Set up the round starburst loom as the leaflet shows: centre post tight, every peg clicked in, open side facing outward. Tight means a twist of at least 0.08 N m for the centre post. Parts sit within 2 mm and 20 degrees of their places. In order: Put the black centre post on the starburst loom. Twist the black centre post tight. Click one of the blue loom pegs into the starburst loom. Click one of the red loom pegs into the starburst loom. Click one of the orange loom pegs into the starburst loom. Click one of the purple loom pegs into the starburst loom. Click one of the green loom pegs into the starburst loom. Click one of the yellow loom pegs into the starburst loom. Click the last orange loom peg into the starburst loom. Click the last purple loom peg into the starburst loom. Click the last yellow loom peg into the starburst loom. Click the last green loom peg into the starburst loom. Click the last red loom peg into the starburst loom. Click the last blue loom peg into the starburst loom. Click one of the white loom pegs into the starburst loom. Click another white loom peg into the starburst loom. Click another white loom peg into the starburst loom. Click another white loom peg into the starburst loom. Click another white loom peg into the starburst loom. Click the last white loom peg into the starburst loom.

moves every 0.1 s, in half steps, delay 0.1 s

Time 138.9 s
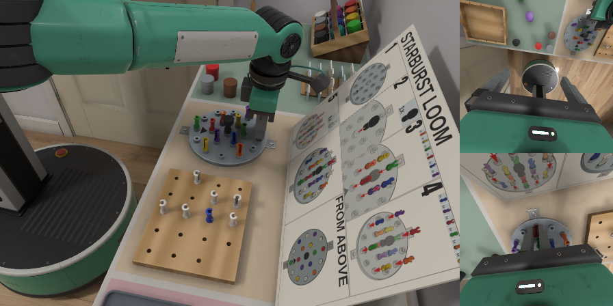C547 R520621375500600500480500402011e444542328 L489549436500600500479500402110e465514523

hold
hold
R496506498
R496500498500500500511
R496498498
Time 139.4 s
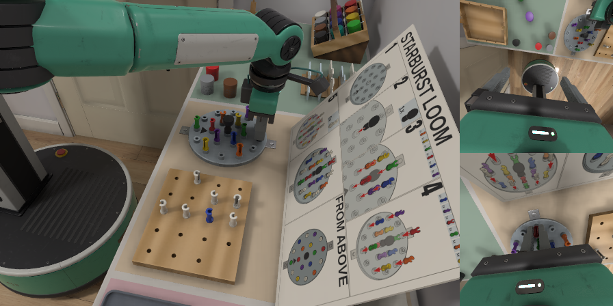C547 R521622375500600500480500402022e444543327 L490549436500600500479500402110e465514523

hold
hold
R497494501
R498480499
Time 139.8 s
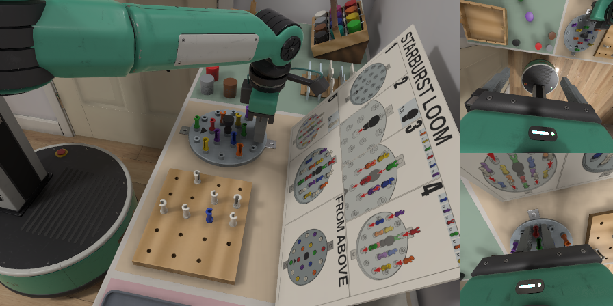C547 R520621375500600500480500402022e444542327 L490549436500600500479500402110e465514523

R498460499
R497436497
R491426490500502500500
R477442459500504500500
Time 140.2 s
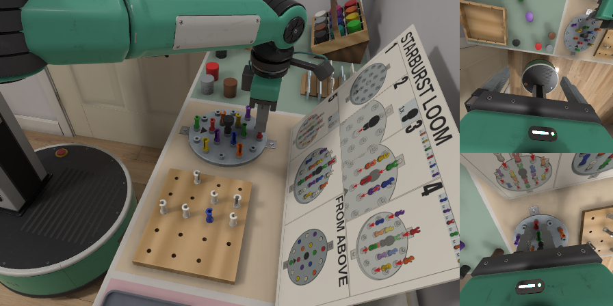C547 R520610375500600500479500402022e442536325 L490549436500600500479500402110e465514523

R461470424500504500500
R447488391500504500500
R440496378500504500500
R437498371500504500500e433488405
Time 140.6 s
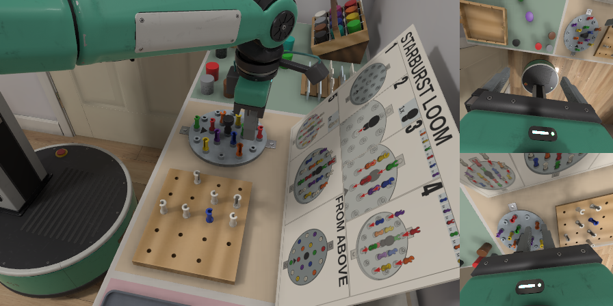C547 R511606354501600500476500403022e432532306 L490549436500600500478500402110e465514523

R438502374499504502500
R439512381501504503500
R448528396501504503500
R464536432
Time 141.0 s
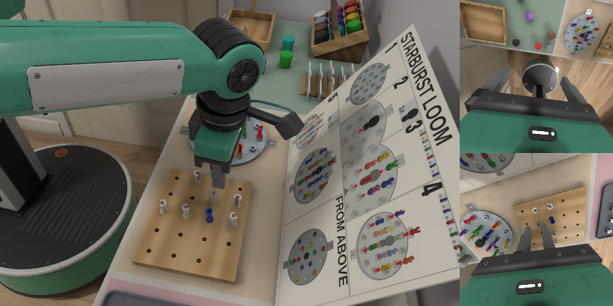C547 R500608332500600500474500404022e420531292 L489549436500600500479500402110e465514523

R483536469
R494522493498500499500
hold
hold
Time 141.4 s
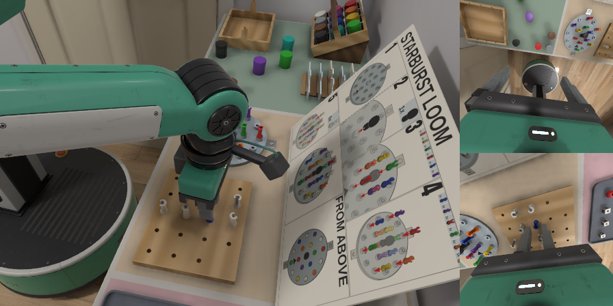C547 R496614325500600500473500404022e415535287 L490549436500600500479500402110e465514523

hold
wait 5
R499498502
hold
R499498502
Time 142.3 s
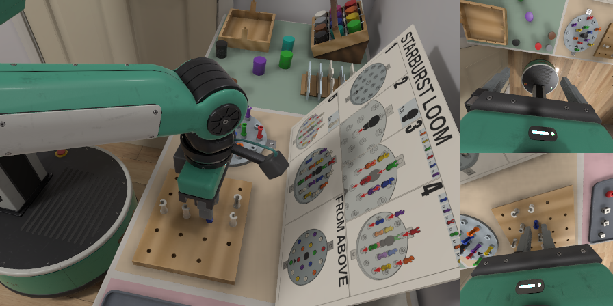C547 R497614325500600500473500404022e415535287 L490549436500600500479500402110e465514523

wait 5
R497508501
R497518501
R497526501
R500530500
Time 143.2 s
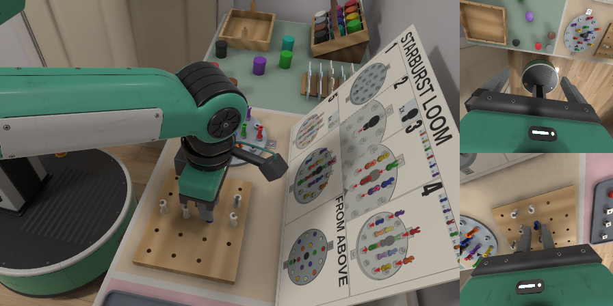C547 R496617325500600500473500404022e415536287 L490549436500600500479500402110e465514523

R498526499
R497516501
R497506501
hold
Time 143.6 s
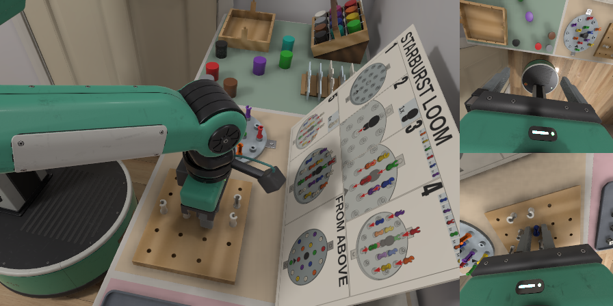C547 R496622325500600500473500404022e416538287 L490549436500600500479500402110e465514523

hold
R497498501500502500478
hold
R499498502500500500500
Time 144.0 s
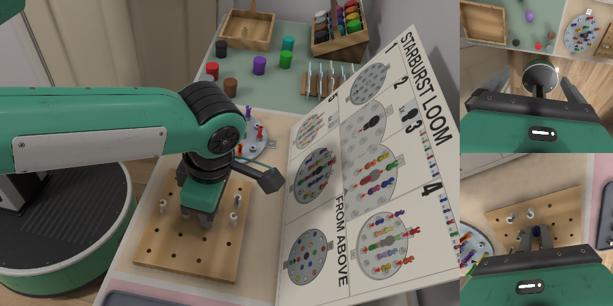C547 R496622325500600500472500404011e416538287 L490549436500600500479500402110e465514523

hold
hold
R497498501
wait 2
R497480501
R498458504500496500500
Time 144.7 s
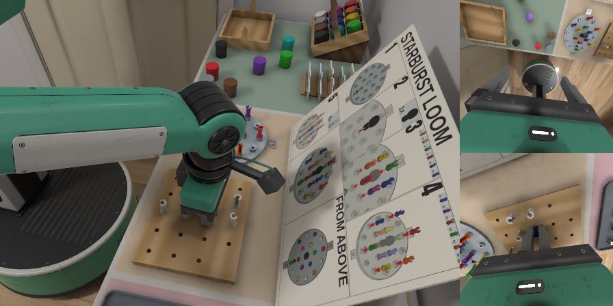C547 R496621325500600500473500404011e416538287 L490549436500600500479500402110e465514523

R499434517500474500500
R499426537500448500500e511464514
R500442579500428500500e527474527
R501464616500416500500e544488544
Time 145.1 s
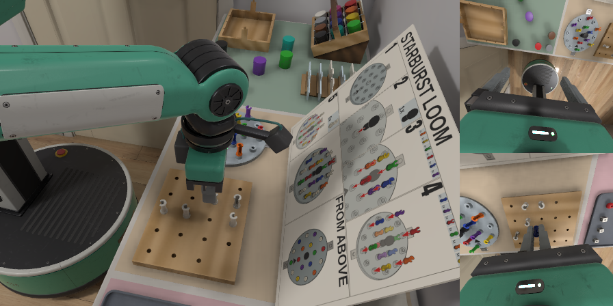C547 R497609331500600500498500400011e416533288 L489549436500600500479500402110e465514523

R502486639500408500500e557500558
R501496641500404500500e560504566
R501498641500400500500e562508573
R501498641500402500500e559510579
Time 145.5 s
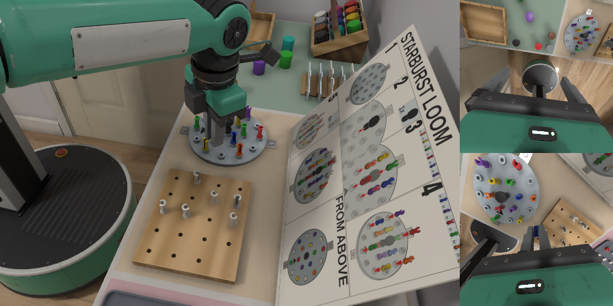C547 R497606359500600500562500421011e426531299 L490549436500600500479500402110e465514523

R501502641500406500500e560514588
R502508634501412498500e554512590
R500524605501422498500
R499540572501432498500
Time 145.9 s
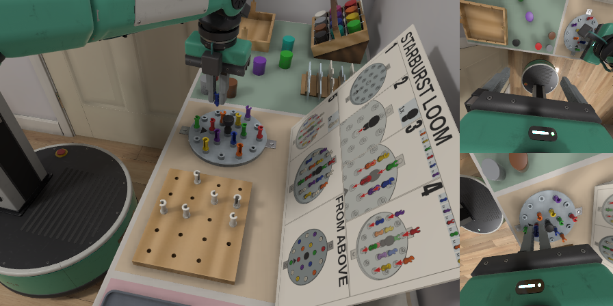C547 R498609390500600499599500484011e440534320 L490549436500600500478500402110e465514523

R499546537502446501500
R498542510502460501500
R497526497500480500500
R497508497501494498500
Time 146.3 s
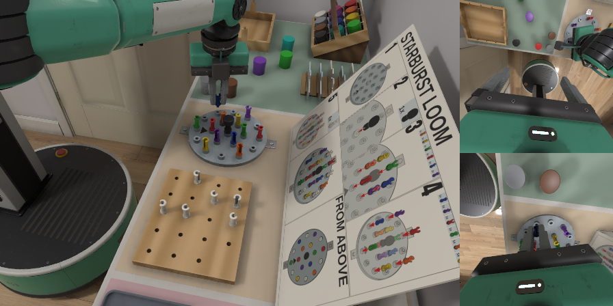C547 R498617395499600500599501513011e442539324 L490549436500600500479500402110e465514523

hold
hold
R498498499
hold
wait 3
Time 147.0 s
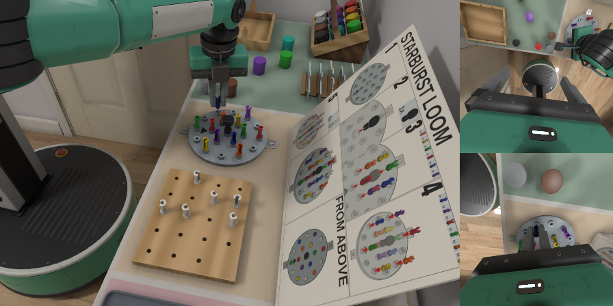C547 R498617395500600500599500514011e442539324 L490549436500600500479500402110e465514523

R497498497
hold
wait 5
R498502499
R498508499
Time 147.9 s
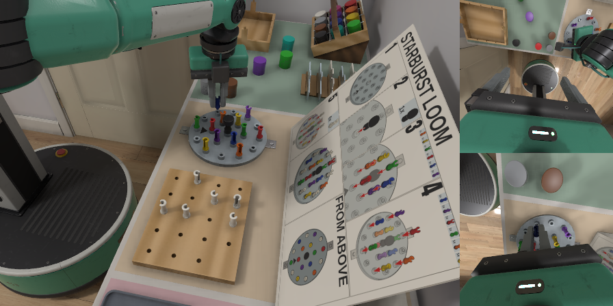C547 R498617394500600500599500514011e442540323 L490549436500600500479500402110e465514523

R498512499
R498512499
R498512499
R498514499
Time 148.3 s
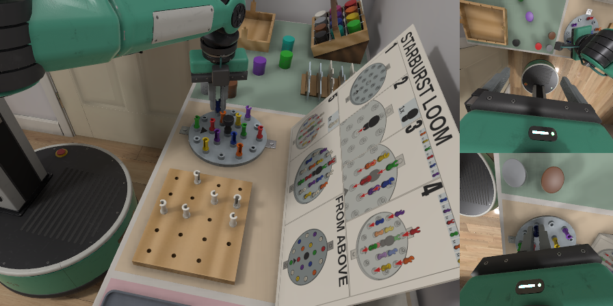C547 R498619394500600500599500514011e442541324 L490549436500600500479500402110e465514523

R498518499
R496520498
R496520498
hold
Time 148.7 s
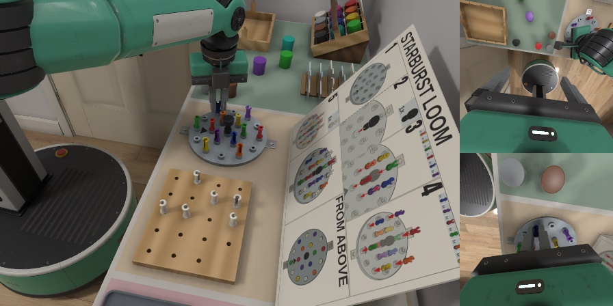C547 R498621395500600500599500514011e442542324 L490549436500600500479500402110e465514523

hold
R496506498
R496500500499500502511
hold
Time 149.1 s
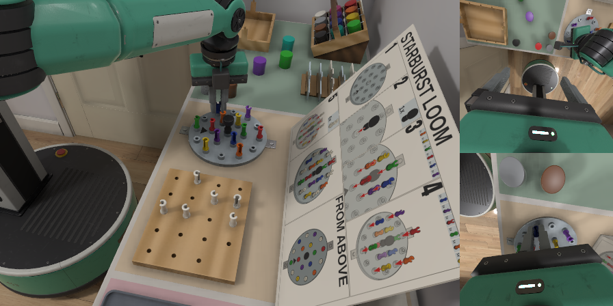C547 R498621395500600500599500514011e442542324 L490549436500600500479500402110e465514523

hold
R496496498
R496492498
R498482499
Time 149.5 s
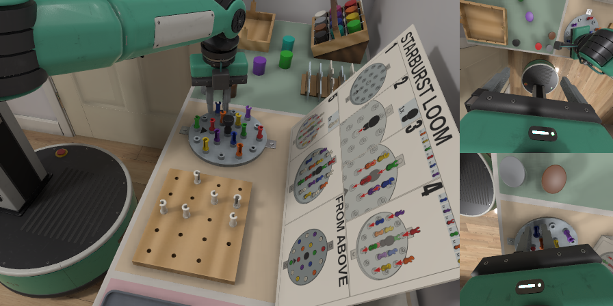C547 R498621394500600500599500514022e442542324 L490549436500600500479500402110e465514523

R498468499
R499452493500506500500
R499446482500514500500
R506458452500520500500
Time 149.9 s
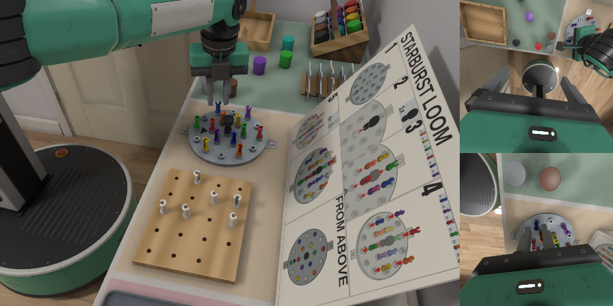C547 R498613393500600500600500509022e441537322 L490549436500600500479500402110e465514523

R511476422500522500500
R515490393500524500500
R517494378501524498500
R517496372500526500500e464498443
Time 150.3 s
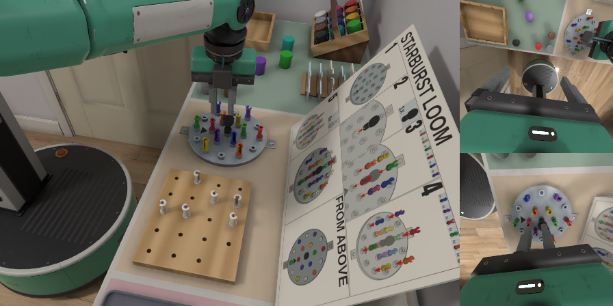C547 R502610372500600500600500492022e435536310 L490549436500600500479500402110e465514523

R517498376500526500500e465500450
R517498376500526500500e467504455
R517502376500524500500e469508460
R516506389498520499500e479510473
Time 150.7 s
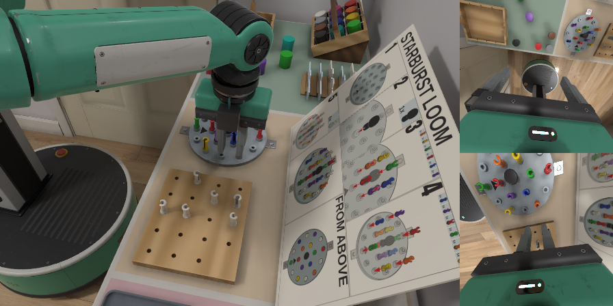C547 R505610349500600500597500476022e429536301 L490549436500600500479500402110e465514523

R512510409498516499500e483514479
R507516444500514500500e491516490
R503520473500512500500e500512500
R499516493
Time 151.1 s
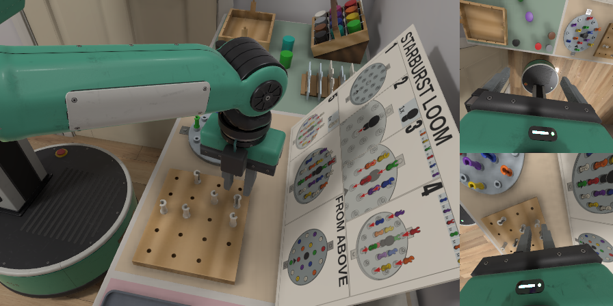C547 R508613332500600501593501463022e424538296 L490549436500600500479500402110e465514523

hold
hold
hold
R497500501
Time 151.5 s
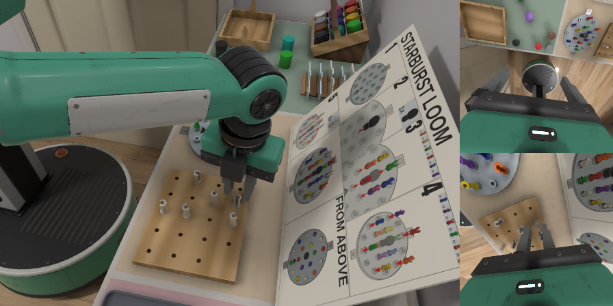C547 R508614332500600500593500463022e424538296 L489549436500600500479500402110e465514523

hold
hold
hold
R498496504
hold
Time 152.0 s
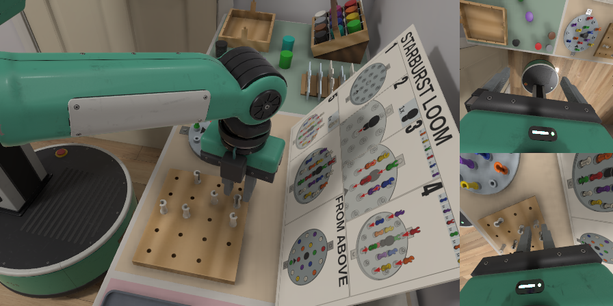C547 R508614332500600500593500463022e424538296 L490549436500600500479500402110e465514523

hold
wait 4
R497508501
R497520501
R497528501
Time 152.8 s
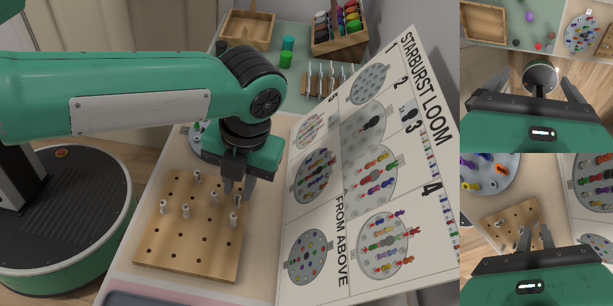C547 R508616333500600500593500463022e425539296 L490549436500600500479500402110e465514523

R498530499
R498524499
R498516499
R498506499
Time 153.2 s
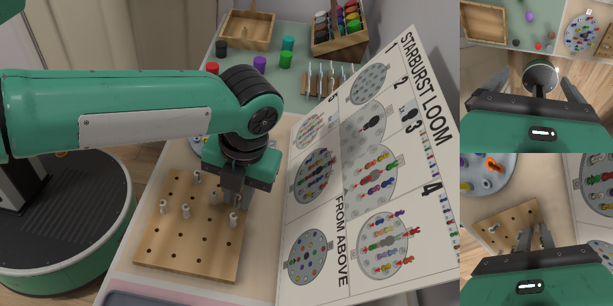C547 R508621333500600500593500463022e425542297 L490549436500600500479500402110e465514523

hold
R497498501
R497498501500500500478
hold
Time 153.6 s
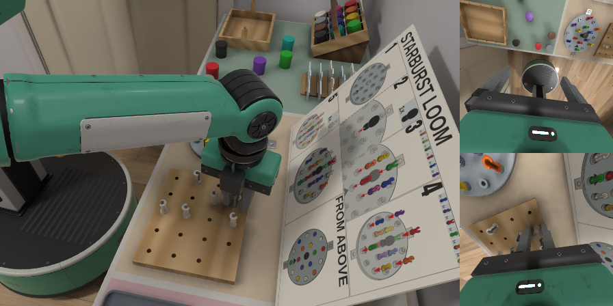C547 R508622333500600500593500463022e425542297 L490549436500600500479500402110e465514523

hold
hold
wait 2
R499482502
R498464504
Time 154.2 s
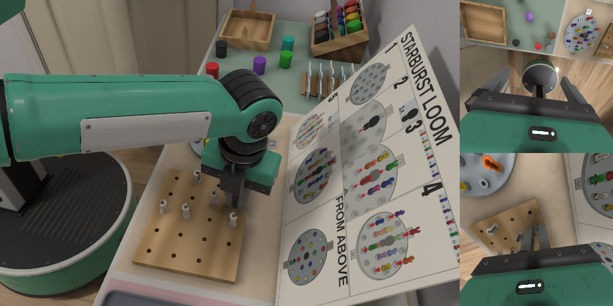C547 R508622333499600500593501463011e425542297 L490549436500600500479500402110e465514523

R494444519500494500500
R486438542500488500500
R478452580500484500500
R472476608500484500500
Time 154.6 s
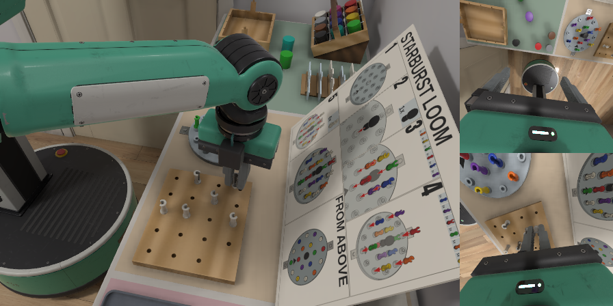C547 R506610341500600500595500470011e425537297 L489549436500600500479500402110e465514523

R472508612500484500500
R475528596500486500500e530508537
R483538563500488500500
R492532529500492500500
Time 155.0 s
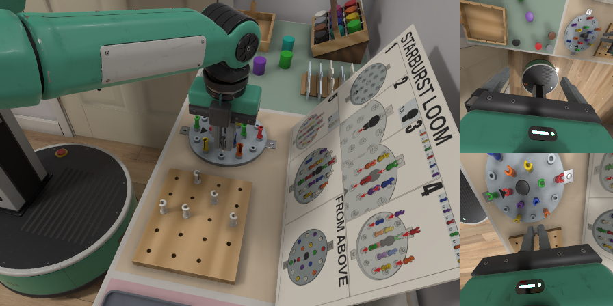C547 R501615361500600499598500480011e431537304 L490549436499600500479500402110e465514523

R495518507
R496506500
hold
R498498499500498500500
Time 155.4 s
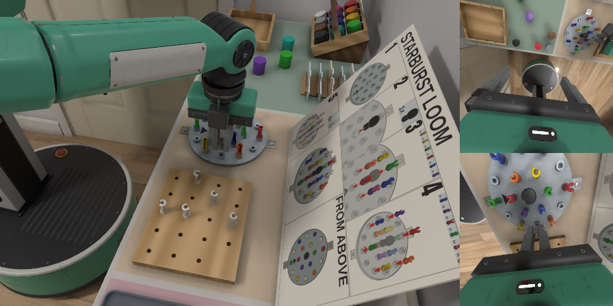C547 R500617362500600500598500481011e431539304 L490549436500600500478500402110e465514523

hold
hold
hold
hold
hold
R498498499
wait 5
R498502499
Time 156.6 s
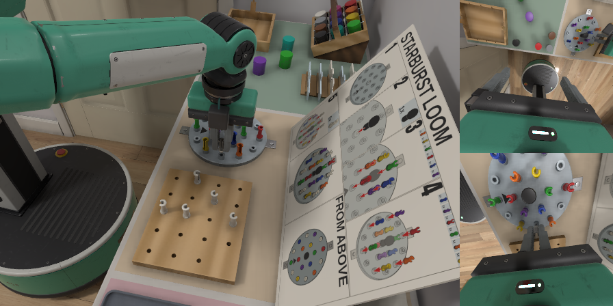C547 R501617362500600500598500482011e431539304 L490549436500600500479500402110e465514523

R498506499
R498510499
R498512499
R498514499
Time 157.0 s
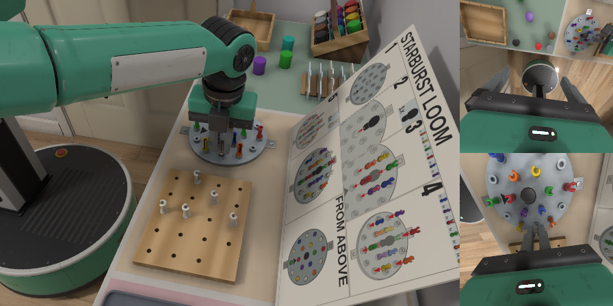C547 R501619362500600500598500482011e431540304 L490549436500600500479500402110e465514523

R498514499
R498518499
R498520499
R498520499
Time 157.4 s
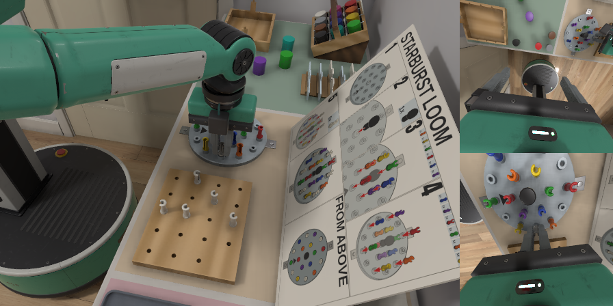C547 R501621362500600500598500482011e431541305 L489549436500600500479500402110e465514523

hold
hold
R496506500
R496500500500500500511
hold
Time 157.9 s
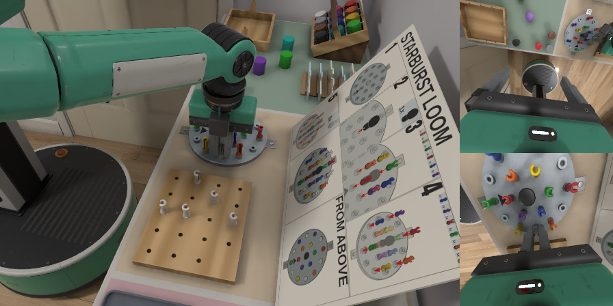C547 R501621362500600500598500482011e431541305 L490549436500600500479500402110e465514523

hold
hold
R497494501
R498482499
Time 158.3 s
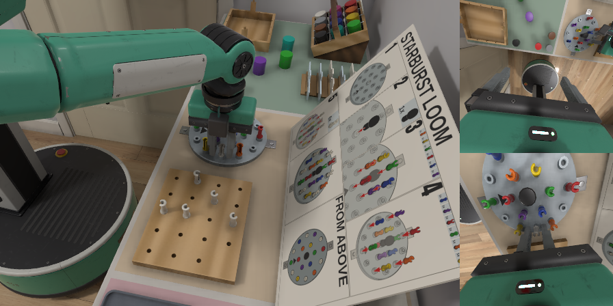C547 R501621362500600500598500482022e431541304 L490549436500600500479500402110e465514523

R498468499500504500500
R498452495500520500500
R501444483500538500500
R506456452500550500500
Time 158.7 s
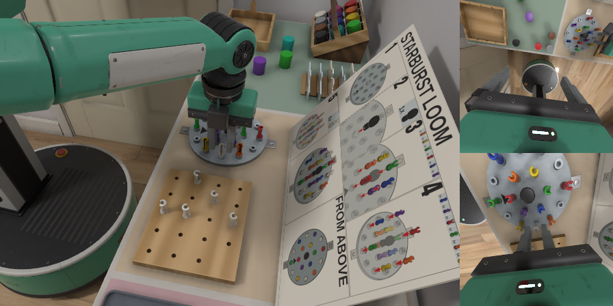C547 R501616361500600500597500476022e431538304 L490549436500600500479500402110e465514523

R509476421500556500500
R513490392500558500500
R516498380500558500500e471498467
R515506382500554500500
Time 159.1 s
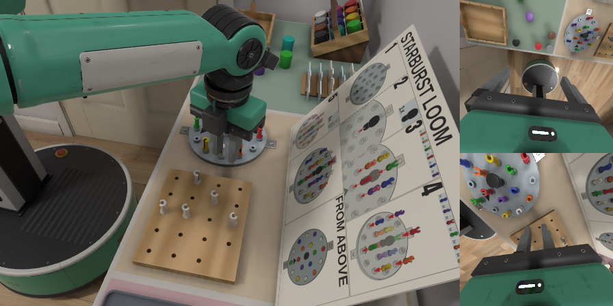C547 R503610343500600500577500436022e424535296 L490549436500600500479500402110e465514523

R512510398500548500500
R507518431500538500500
R503522464500528500500
R501514487498516499500
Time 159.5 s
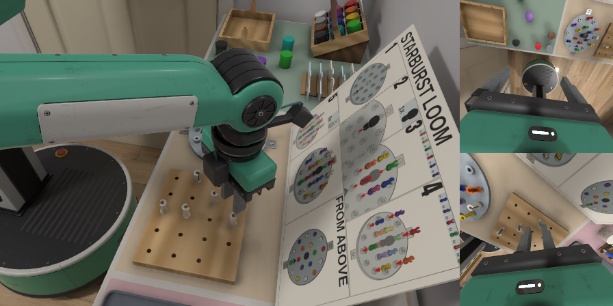C547 R506613324500600501553501415022e421537292 L490549436500600500479500402110e465514523

hold
hold
R497498501
hold
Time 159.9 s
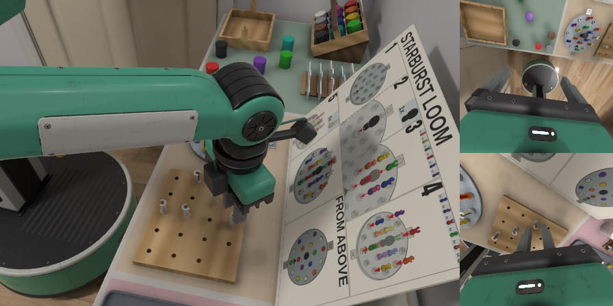C547 R506614323500600500549500413022e421538292 L490549436500600500479500402110e465514523

hold
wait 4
R497508501
R497518501
R497528501
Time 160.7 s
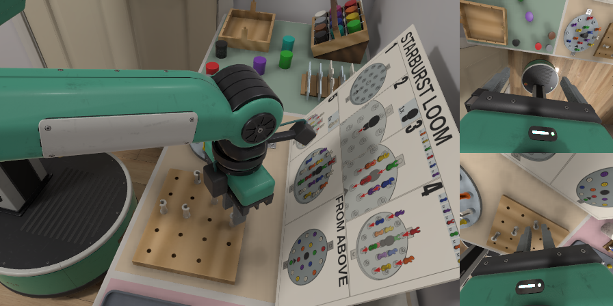C547 R506616323500600500549500413022e421539292 L490549436500600500479500402110e465514523

R499530502
R499524502
R497516501
hold
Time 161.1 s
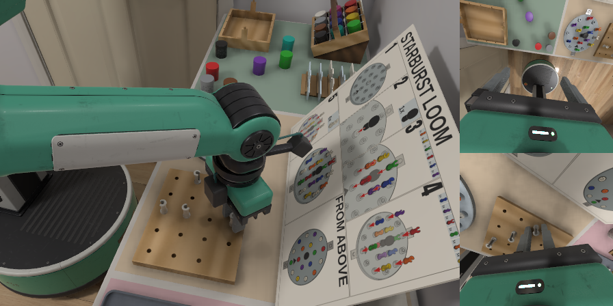C547 R506622323500600500549500413022e422541293 L490549436500600500479500402110e465514523

hold
hold
R499498502500500500478
hold
hold
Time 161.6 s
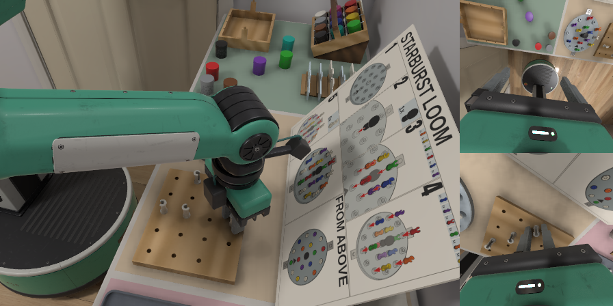C547 R506622323500600500549500413011e422542293 L490549436500600500479500402110e465514523

R498498499
hold
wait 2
R497482501
R498462504
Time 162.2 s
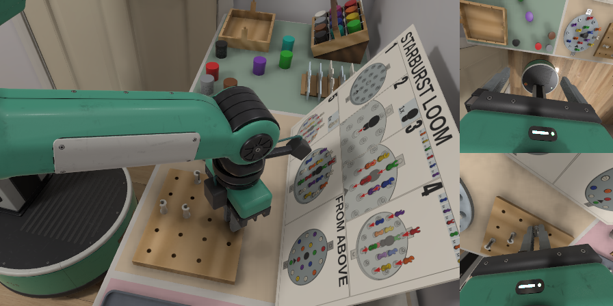C547 R506621323500600500549500413011e421541293 L490549436500600500479500402110e465514523

R501442518501502498500
R505434537500504500500
R515446574500506500500
R522468608499508502500e548484559
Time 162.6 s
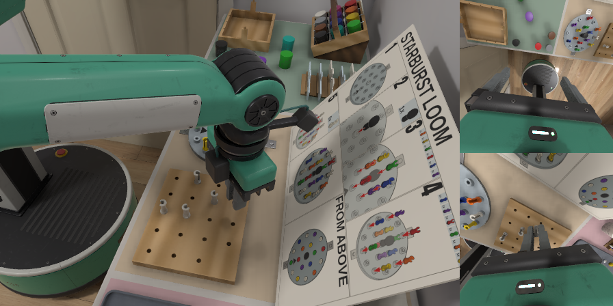C547 R508609331500600500546500411011e424536295 L489549436500600500479500402110e465514523

R526486625500508500500e558490572
R528494630500508500500
R528498630500508500500
R527500628500508500500
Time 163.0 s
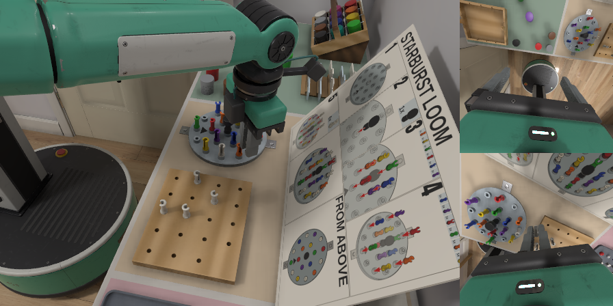C547 R514608358499600500541500409011e435535311 L490549436500600500479500402110e465514523

R526500625501508498500
R522506614501508498500
R516520583501508498500
R509534550500506500500
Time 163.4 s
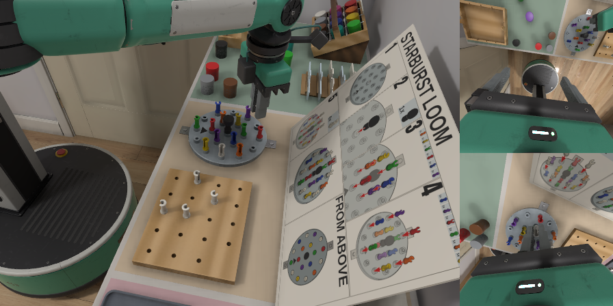C547 R519610382500600500535500406011e444537329 L490549436500600500479500402110e465514523

R503540519500504500500
R500536504501504498500
R498522499
R496506498
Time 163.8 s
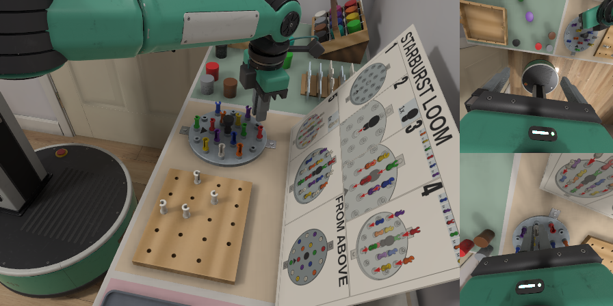C547 R520617384500600500533500406011e445541332 L490549436500600500479500402110e465514523

hold
hold
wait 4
R498502499
R498506499
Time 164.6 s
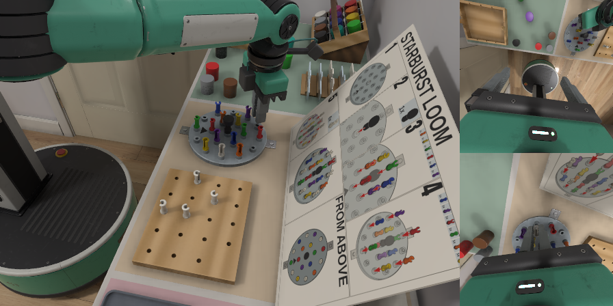C547 R520618384500600500533500406011e445542332 L490549436500600500479500402110e465514523

R498510499
R498512499
R496512498
R496514498
